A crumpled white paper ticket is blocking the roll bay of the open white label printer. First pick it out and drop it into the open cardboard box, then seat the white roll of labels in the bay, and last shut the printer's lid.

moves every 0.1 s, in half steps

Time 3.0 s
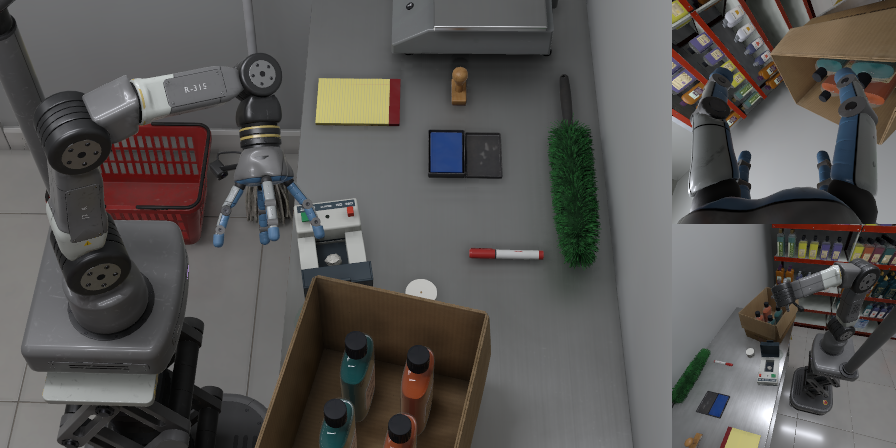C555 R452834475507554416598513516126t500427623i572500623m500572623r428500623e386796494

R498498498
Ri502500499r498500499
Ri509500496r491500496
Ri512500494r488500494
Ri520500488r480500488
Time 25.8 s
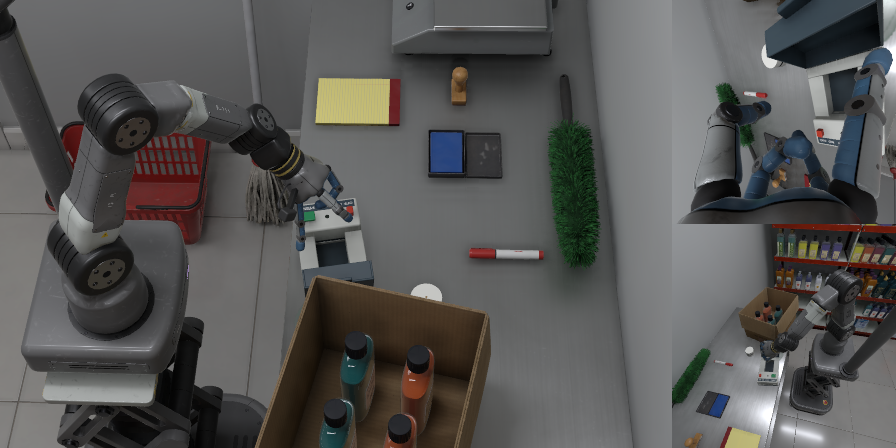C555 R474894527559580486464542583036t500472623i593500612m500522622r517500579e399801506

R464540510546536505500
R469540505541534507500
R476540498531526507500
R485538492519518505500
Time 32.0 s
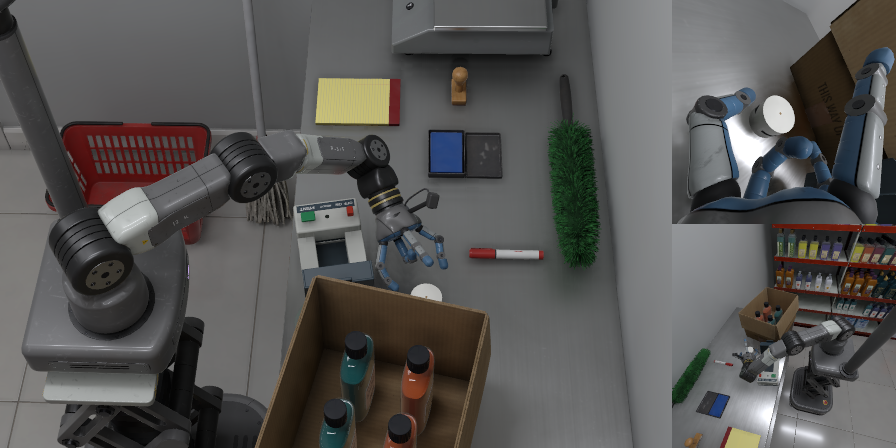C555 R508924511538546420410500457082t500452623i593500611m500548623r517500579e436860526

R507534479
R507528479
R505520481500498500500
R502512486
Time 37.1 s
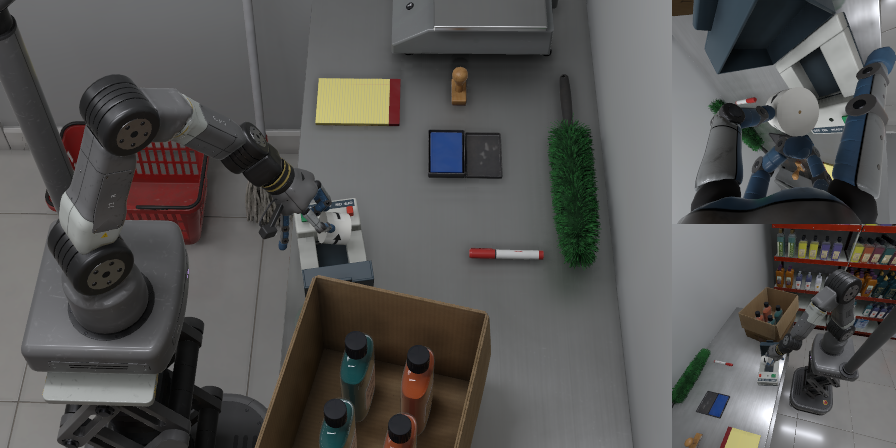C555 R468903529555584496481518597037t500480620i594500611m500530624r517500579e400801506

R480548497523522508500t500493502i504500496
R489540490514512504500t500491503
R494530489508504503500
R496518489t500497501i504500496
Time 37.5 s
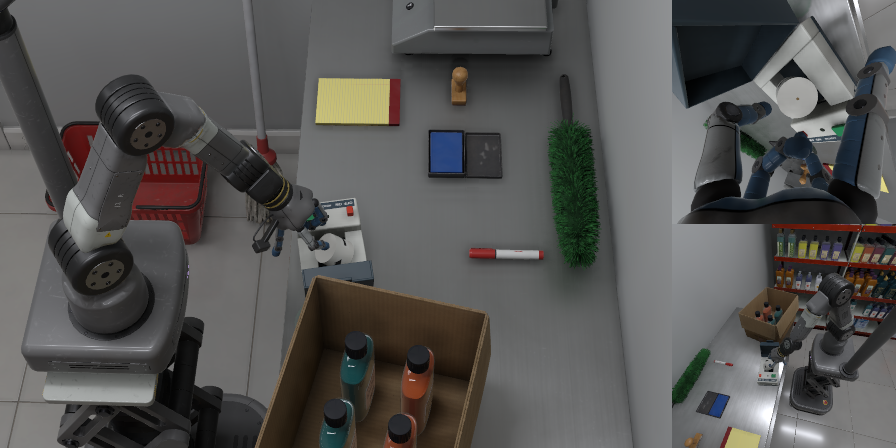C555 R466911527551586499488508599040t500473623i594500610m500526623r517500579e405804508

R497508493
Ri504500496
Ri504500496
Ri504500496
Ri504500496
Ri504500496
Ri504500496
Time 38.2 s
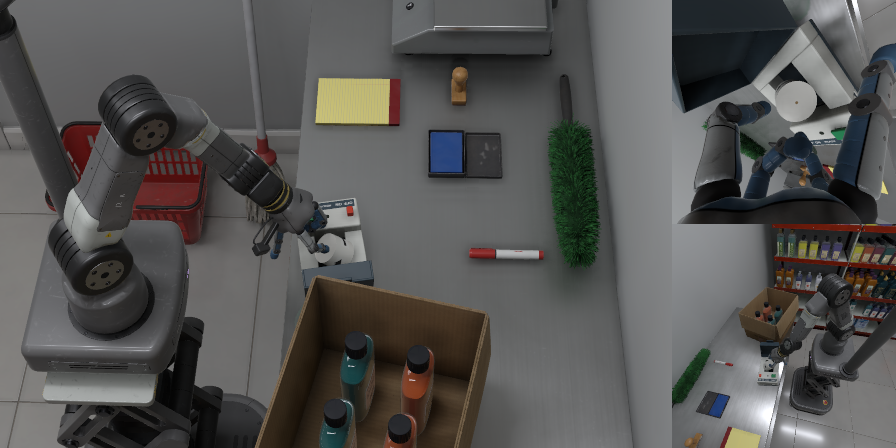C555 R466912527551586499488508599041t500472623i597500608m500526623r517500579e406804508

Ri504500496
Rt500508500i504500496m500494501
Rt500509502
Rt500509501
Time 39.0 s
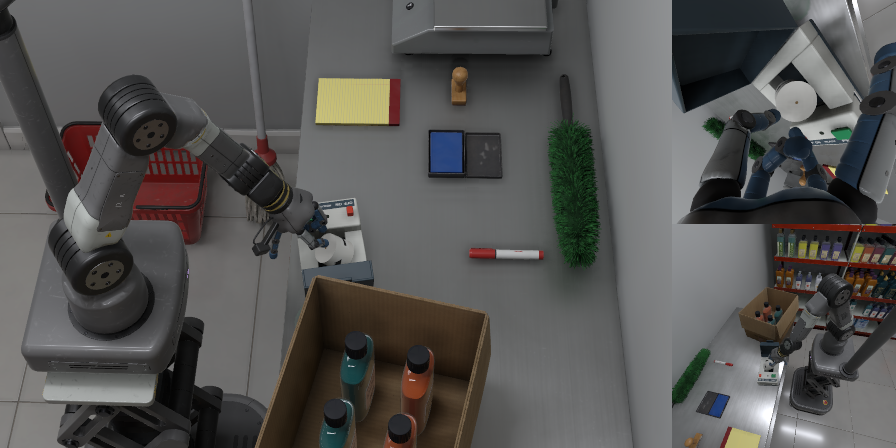C555 R466912527551586499488508599017t500486624i597500607m500516623r517500579e406804508

Ri501500499
hold
Rt500502499i502500498
Rt500503497
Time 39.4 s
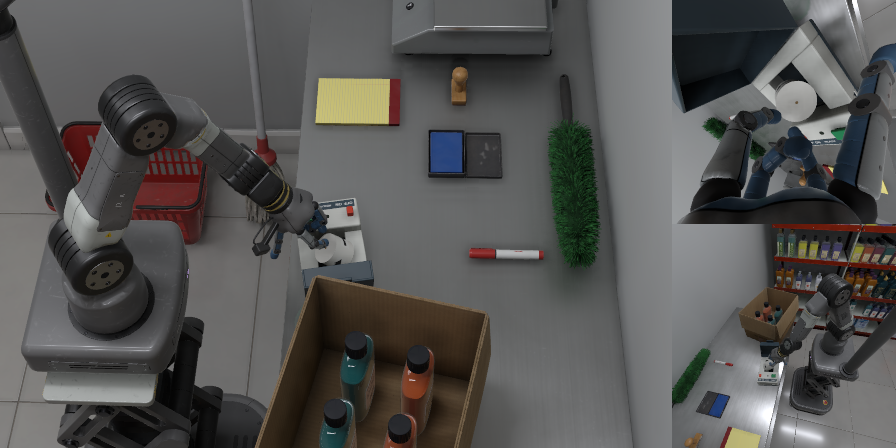C555 R466912527551586499488508599015t500487623i596500608m500515623r517500579e406804508

Ri504500496
Rt500502498
Rt500502498
R494506497502500500500i499500500
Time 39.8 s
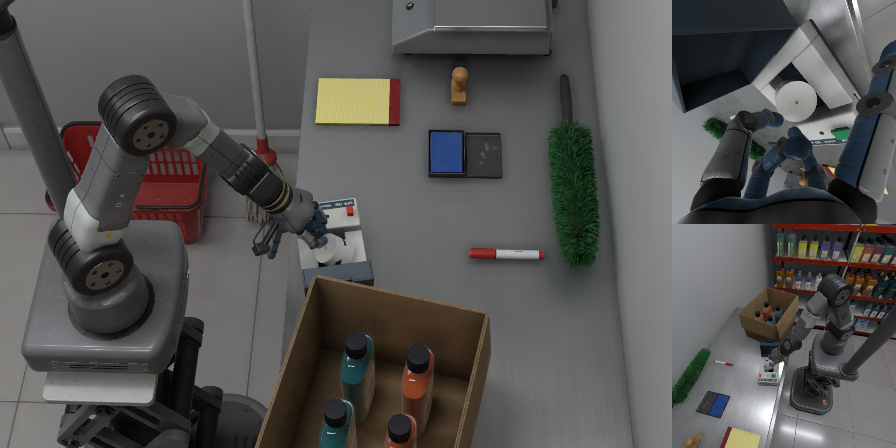C555 R466912527551586499488508599012t500490620i600500605m500515623r517500579e406804508

R490516496504500503500i499500501
R482526497505502505500i498500501
R478532497507502505500
R478534497507500507500
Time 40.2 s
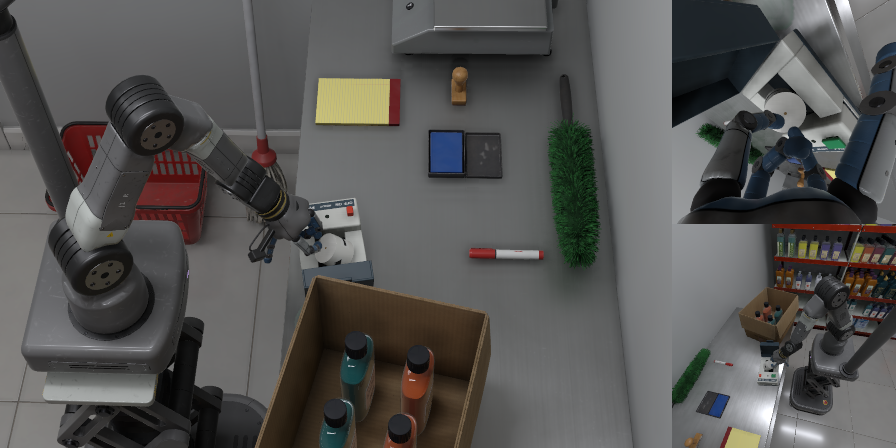C555 R463917527549587502489504599011t500491619i597500607m500515623r517500579e408806509

R480532497505500507500t500499501
R492526499i503500498
R502520498504500501500
R506514499504500499500
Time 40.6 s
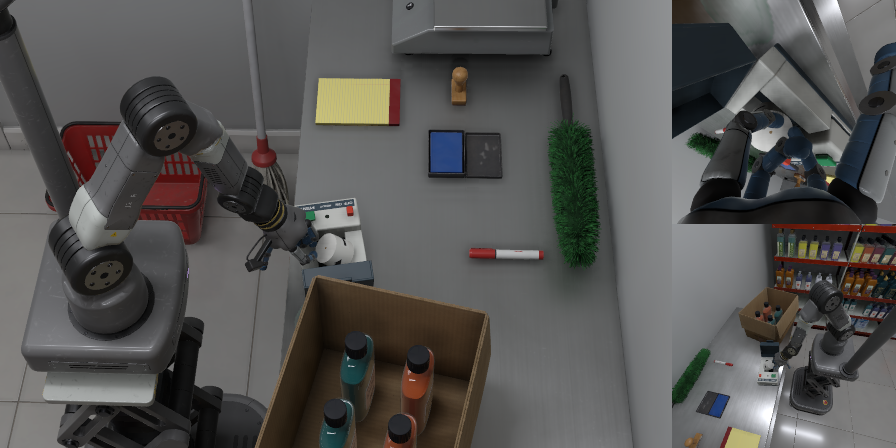C555 R461924527546589504489501599011t500490620i598500606m500515623r517500579e413809511

R508510499504500499500
R508506499
R508506499
R504504499
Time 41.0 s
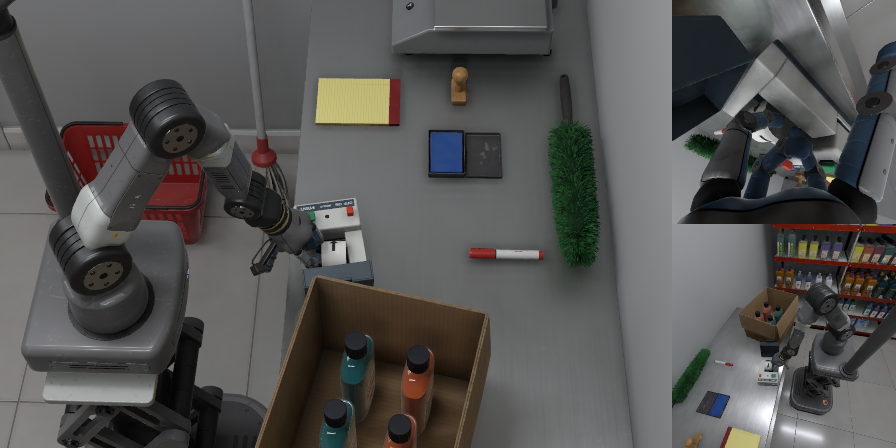C555 R463926527546588506489499599011t500490620i599500606m500515623r517500579e415811511

R502500498t500501499
R502498498
Rm500501501
R498494500
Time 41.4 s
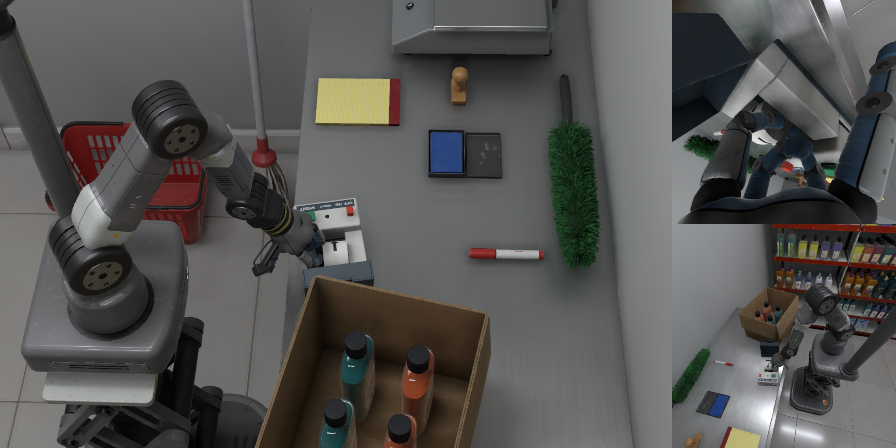C555 R463926527546588506489499599009t500491619i598500606m500514622r517500579e416811511

R492492499m500504502
R486490498m500504502
R485486496t500499501m500501501
R485476496m500499500
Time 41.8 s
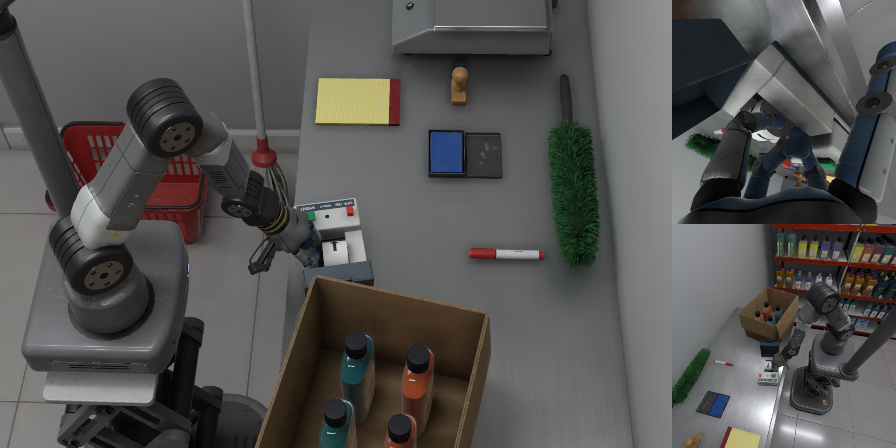C555 R461925527546588506489499599012t500491619i598500606m500517624r517500579e414810511

R490468496m500498499
R495466495
R496470497m500499499
R498482498
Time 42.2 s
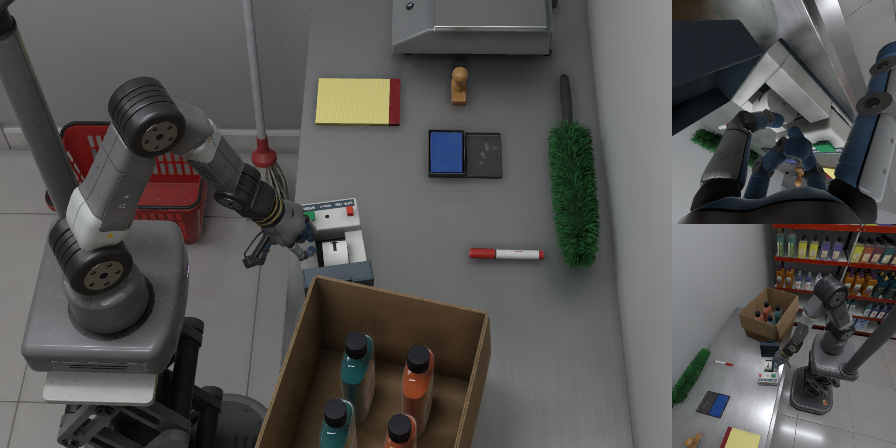C555 R460918527546588506489499599011t500490620i598500606m500515624r517500579e408805508

hold
hold
hold
hold
Rt500490501m500506500
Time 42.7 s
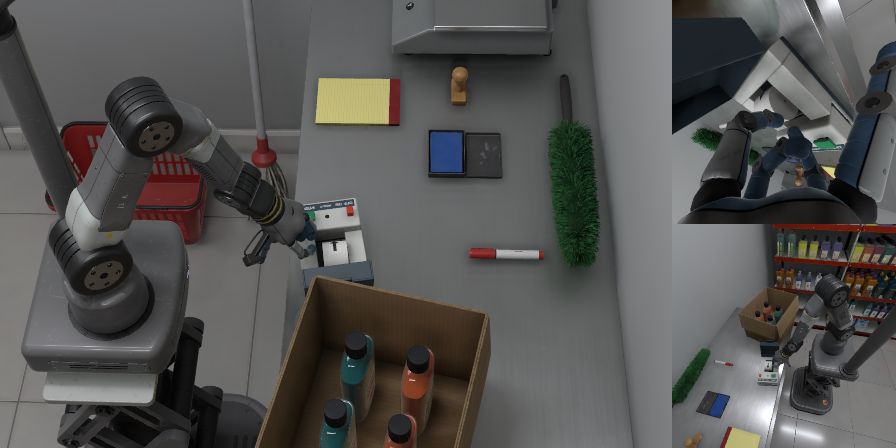C555 R460918527546588506489499599011t500490620i598500606m500515623r517500579e408805508

hold
Rt500490500m500506499
Rt500491500m500506500
Rt500490500m500507500
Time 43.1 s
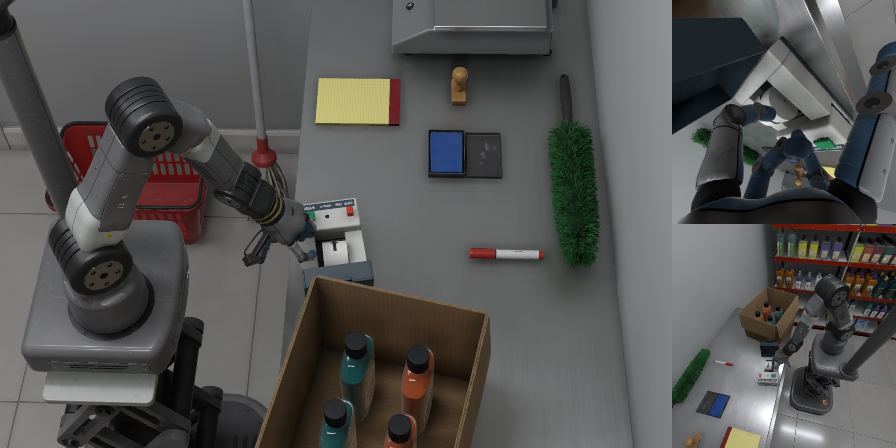C555 R460918527546588506489499599031t500478621i598500606m500522623r517500579e408805508

Rt500489500m500508500
Rt500487500m500507500
Rt500487501
Rt500488502
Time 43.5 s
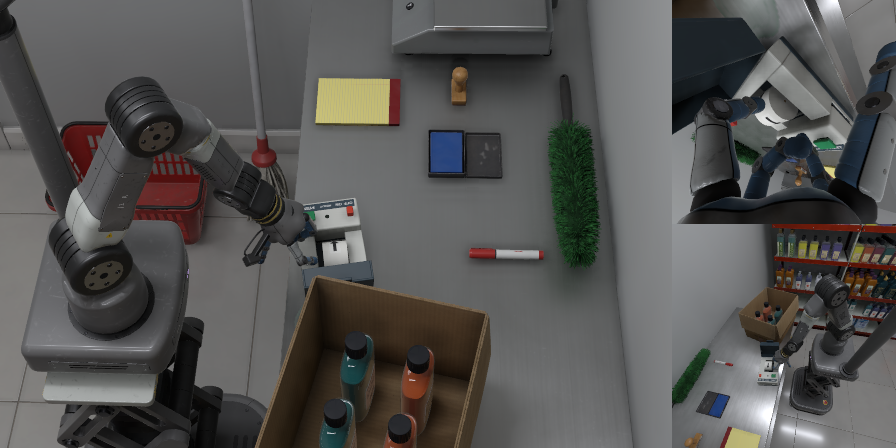C555 R460918527546588506489499599053t500463621i598500606m500529623r517500579e408805508

Rt500491502
hold
hold
R498486500500498498500
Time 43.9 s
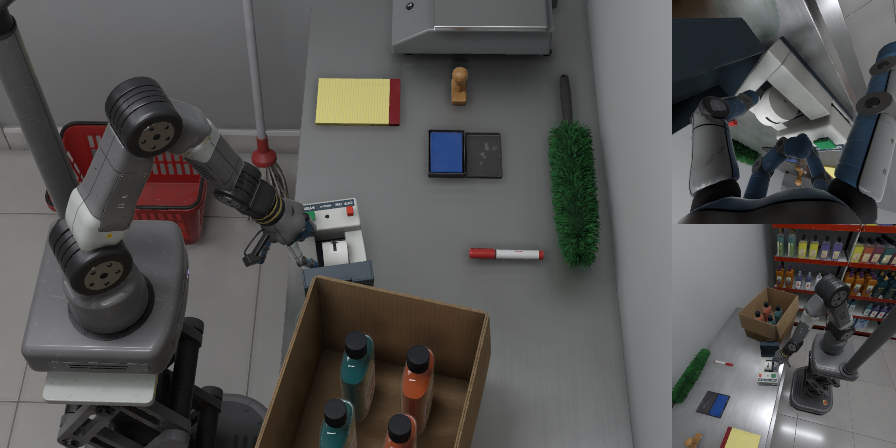C555 R460917527546588506489499599060t500456623i598500606m500530623r517500579e408805508

R498474500503498496500
R498460498503500494500
R501450496503502492500
R507440491503504492500
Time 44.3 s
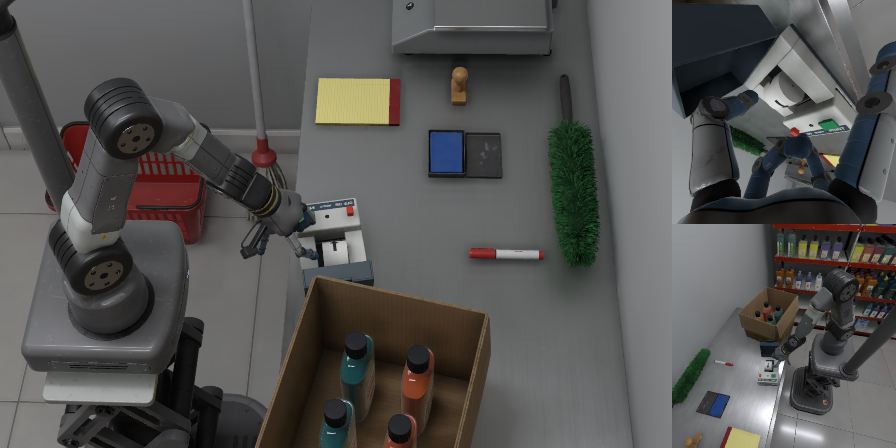C555 R461909527550586508489498599061t500456623i598500606m500530623r517500579e401802504

R513438484502506490500
R520442475499510492500
R525452468499514494500
R528466462496516499500
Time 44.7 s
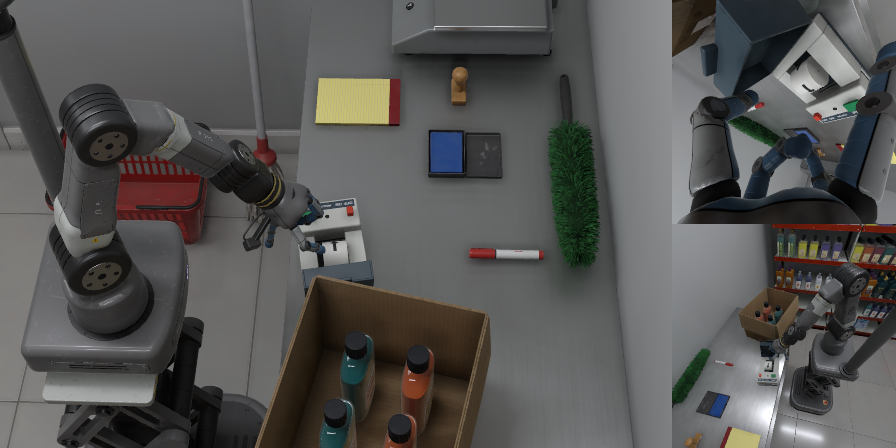C555 R466897521555583503497498600061t500456623i598500606m500530623r517500579e394798499

R531478460495516503500
R531488460494518509500
R531496460492518513500
R531500460493518519500
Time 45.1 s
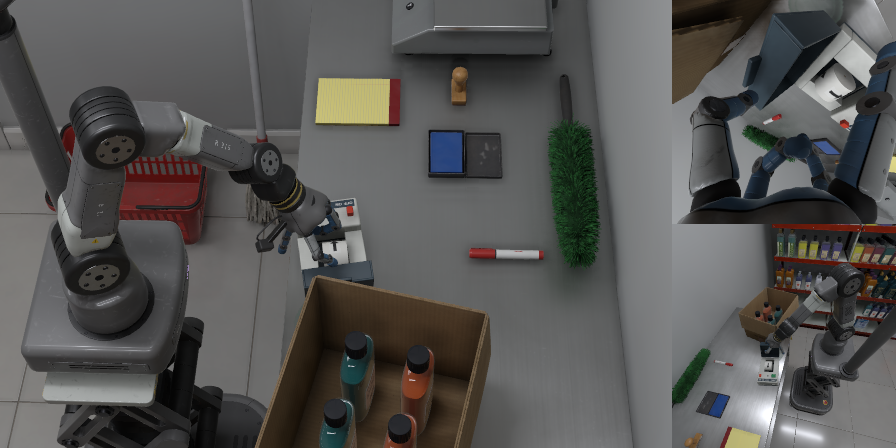C555 R473896513548587492510504599061t500456623i598500606m500530623r517500579e397799498

R528504462496518524500
R524508463504516525500
R521512467510514526500
R518518475511510520500
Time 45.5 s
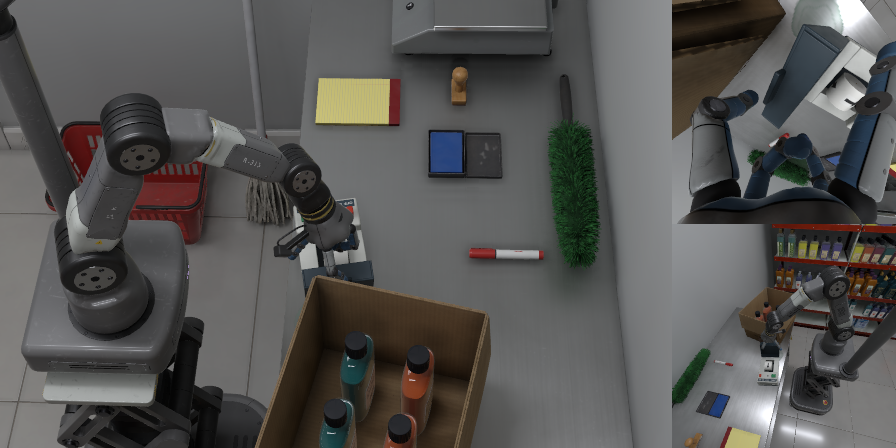C555 R478898506530595491521503598061t500456623i598500606m500530623r517500579e406802498

R513524484510506514500
R505526493
R501526496502502502500
R498520498502500500500
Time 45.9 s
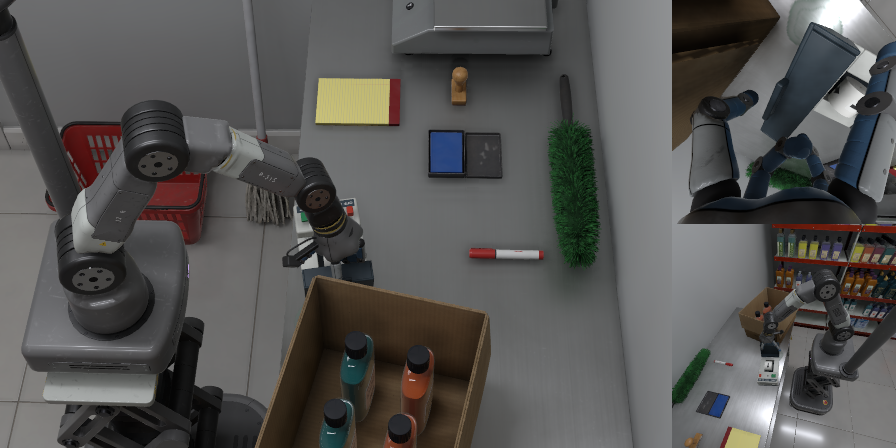C555 R480905504525597494523500597061t500456623i598500606m500530623r517500579e412806497

R498512500
R496506499
hold
hold
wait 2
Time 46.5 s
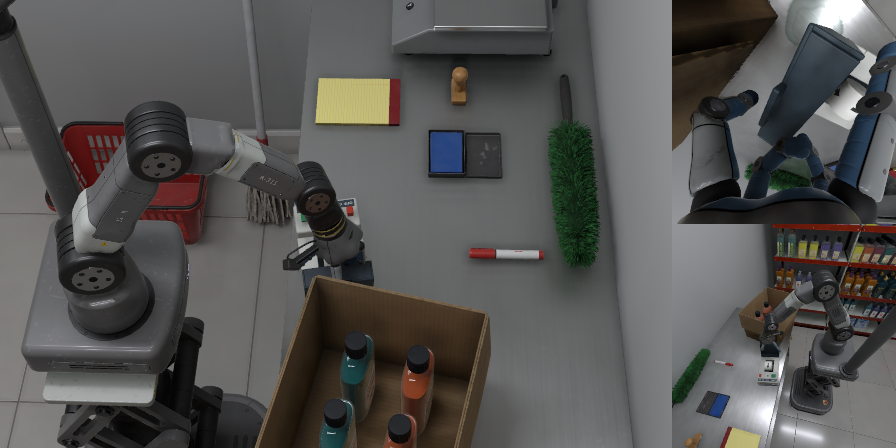C555 R480906504525597494522500597061t500456623i598500606m500530623r517500579e413806497

R497492506
R494486513500502500500
R492480523
R493476533502500498500
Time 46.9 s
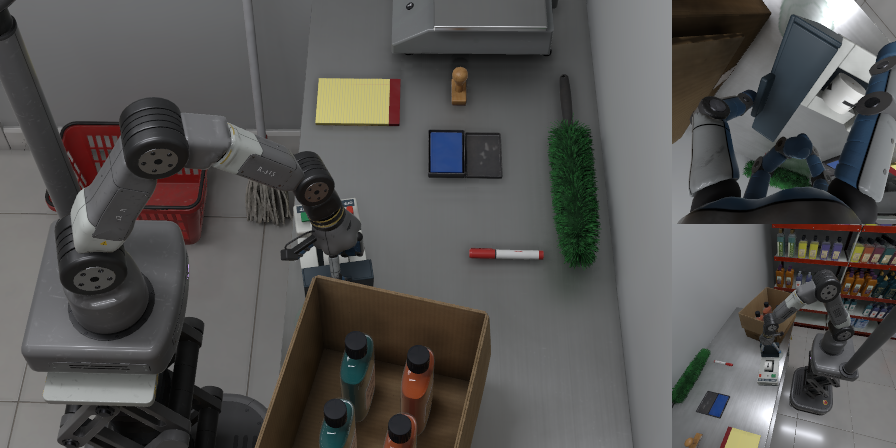C555 R479903509525597494523500597061t500455623i598500606m500530623r517500579e412805498

R493476545504500499500
R492476553506500499500
R490482561509500497500
R490490563509500497500
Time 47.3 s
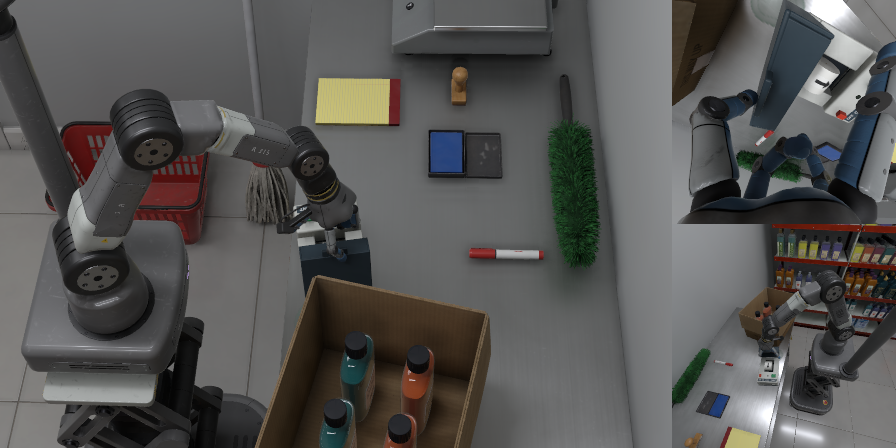C555 R477899521527596499523495597061t500455623i598500606m500530623r517500579e409804501

R490498565508500499500
R490508563508500499500
R492516562509500497500
R493524560509500497500
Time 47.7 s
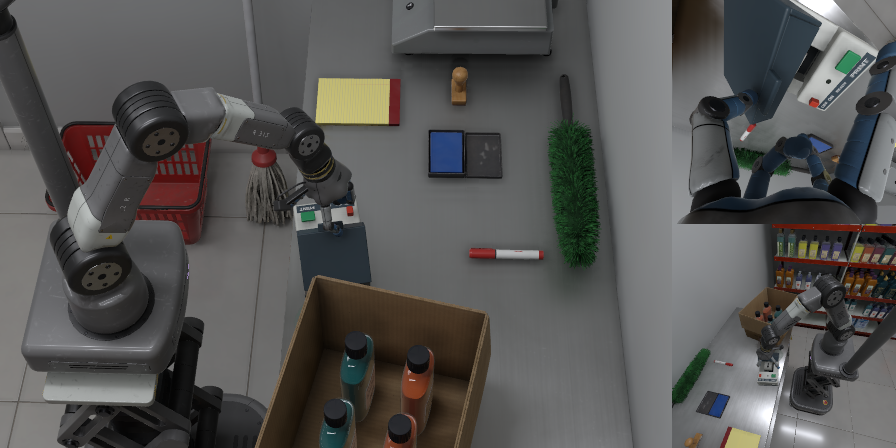C555 R476902535528596504523489597061t500455623i598500606m500530623r517500579e410806506

R492530551509500497500
R493532543509498497500
R493532533508498499500
R494532527506500499500
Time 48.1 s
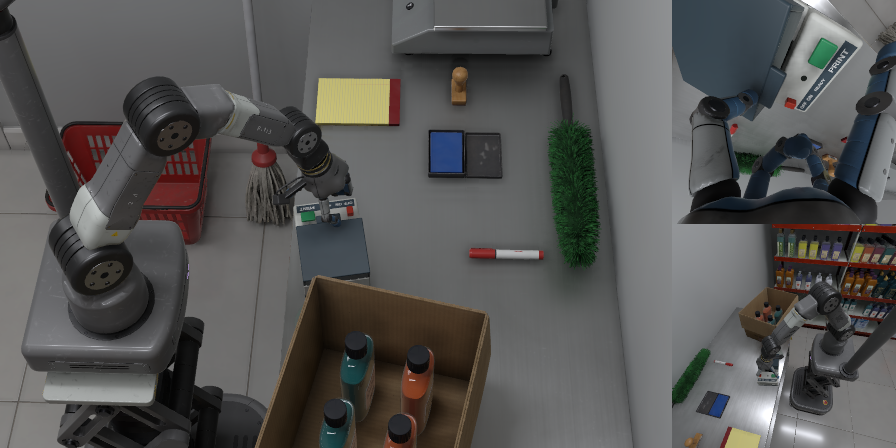C555 R474909544529595509523484596061t500455623i598500606m500530623r517500579e413809511

R495532521
R495530517
R496526510502500500500
R497522504
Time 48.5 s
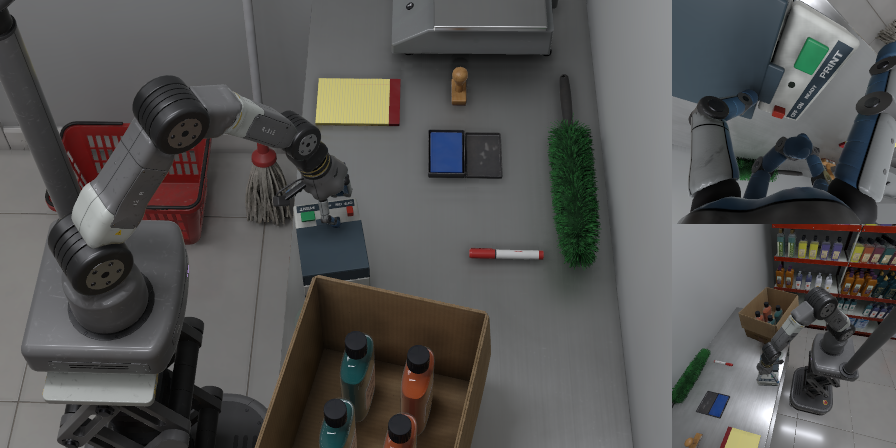C555 R474915548529595510523483596061t500455623i598500606m500530623r517500579e416813515

R498520502
R500520502
R500520502t500500502
Rt500500502
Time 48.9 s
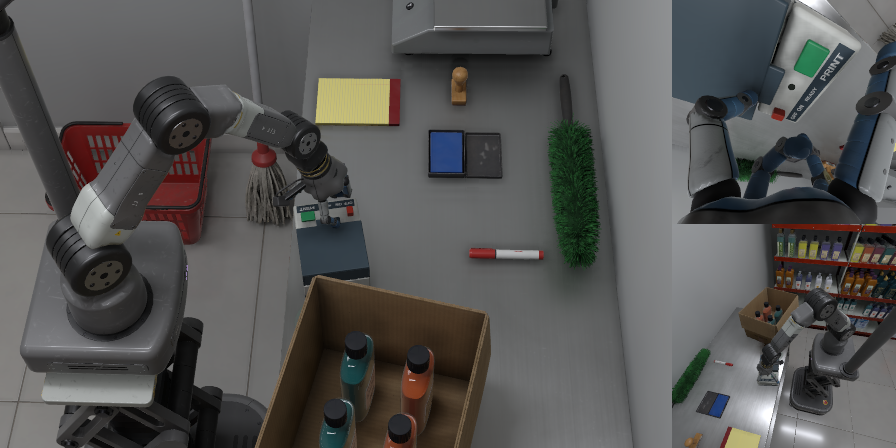C555 R474916548529595508523485596061t500455622i598500606m500530623r517500579e416814516

hold
hold
R500510500t500495501i498500502m500520500r469500540
R498498500t500481500m500532500r411500544
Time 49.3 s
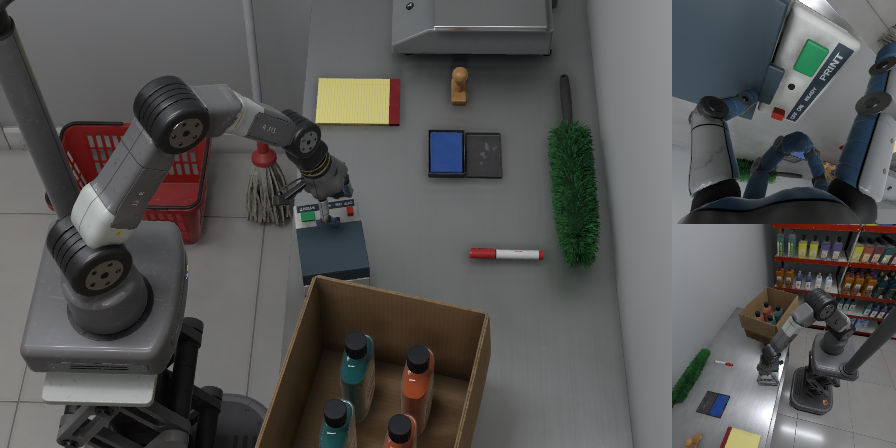C555 R474916548529595508523485596069t500454623i598500607m500537624r510500598e416814516

R497480495t500466498m500540500r395500529
R494460485507502497500t500468496r413500501
R491444468507506493500t500486499r455500485
R483440453507508493500t500500501m500506499r483500489
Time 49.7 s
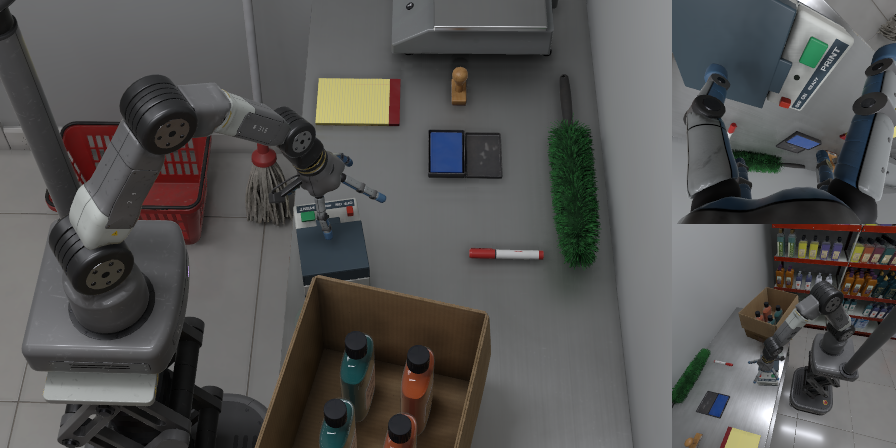C555 R473907544532594511525481595126t500423621i597500608m500572623r415500618e412809512

R479442442507510491500t500504502r491500493
R475446437508512489500t500503501
R475450437506512489500
R477454444506512491500r496500497
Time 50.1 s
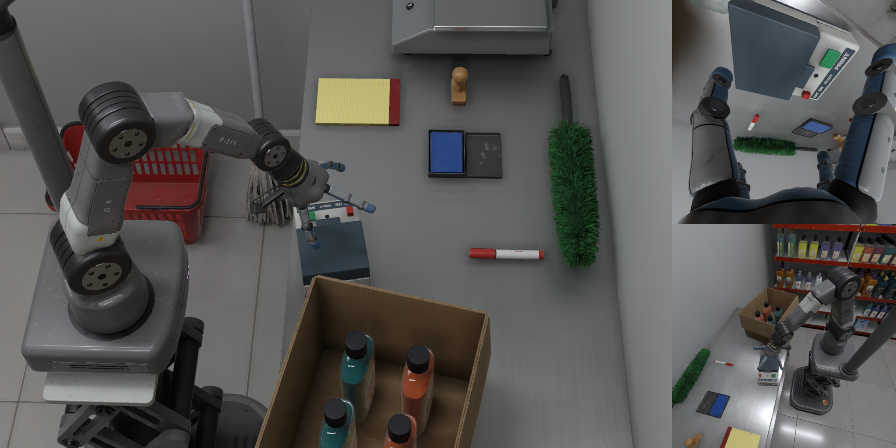C555 R469896531540591513531474591126t500427623i597500608m500573623r411500614e400800501

R482468459503510494500r496500497
R488478472503506496500
R494490485r497500497
Rr497500497
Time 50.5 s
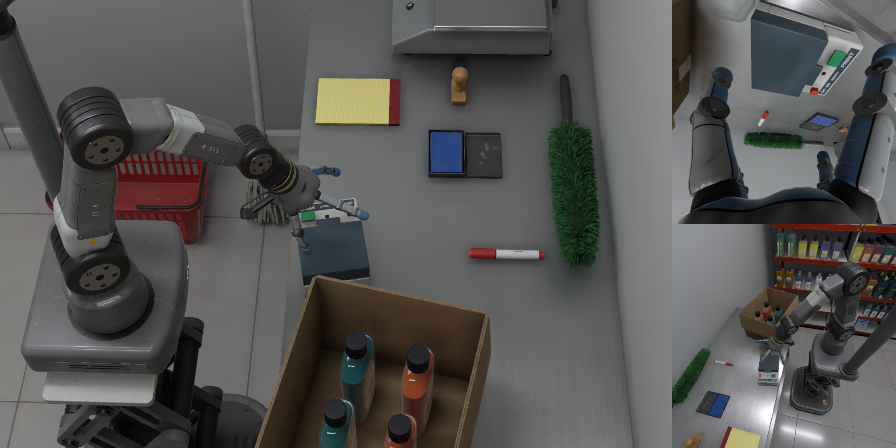C555 R467892526543590513534471590126t500427623i597500608m500573623r408500612e393798497

R498498498r497500497
Rr498500498
Rr498500498
hold
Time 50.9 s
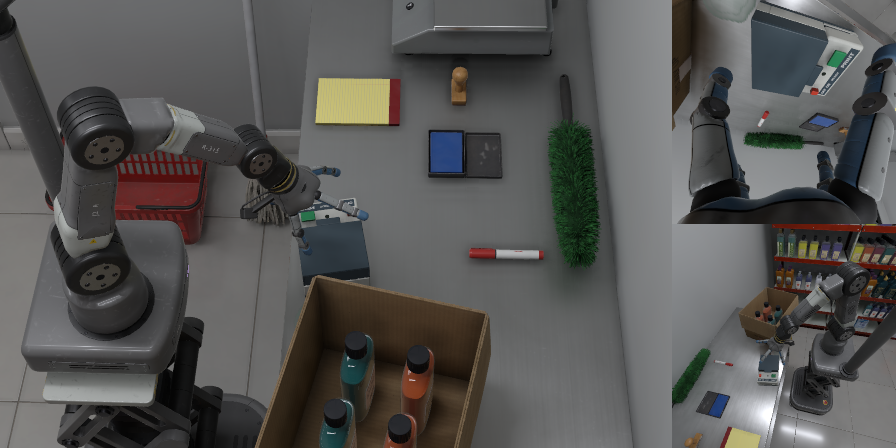C555 R467892526542590513534471590126t500427623i597500608m500573623r409500613e393798497

hold
hold
hold
hold
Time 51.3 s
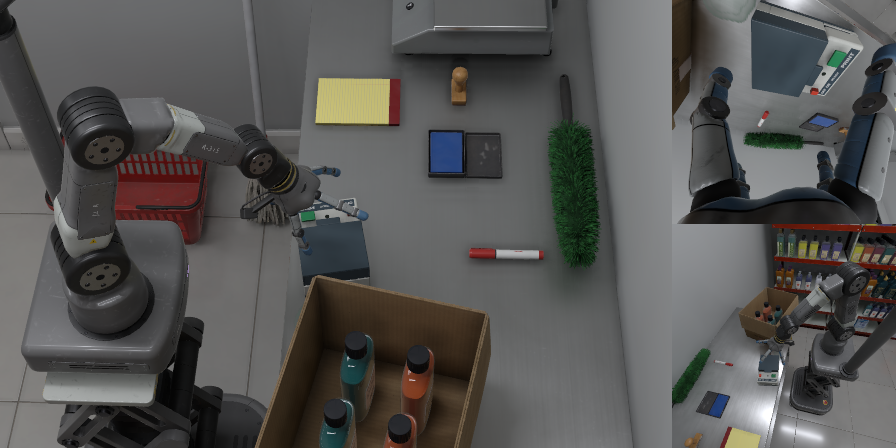C555 R467892526542590513534471590126t500427623i597500608m500573623r410500614e393798497

done
